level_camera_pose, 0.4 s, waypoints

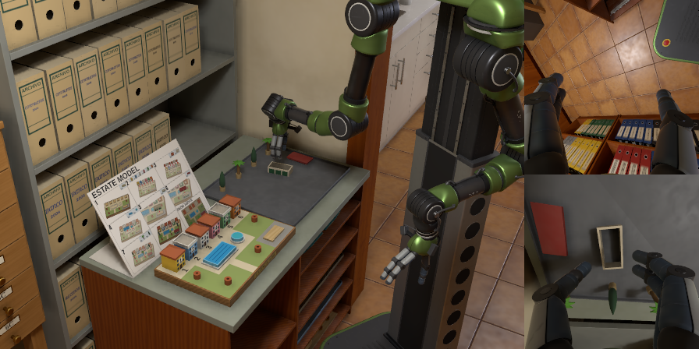R 76 1217 2177, 1 100 0, -37 0 -93, 58, tips 0 -38 146, 12 37 146, -12 37 147. L 402 1171 1372, -38 90 -22, 79 43 44, 126, tips 0 75 145, 12 -74 147, -12 -74 147. Base. Camera 2095, 0 52 85, 100 0 0
R519804794501600500463500407058t500500500i500500500m500500500 L600793593462590478579543544126t500500500i500500500m500500500 B500500500

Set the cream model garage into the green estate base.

R519821794500600500463500407058t500499500i500500501m500501500
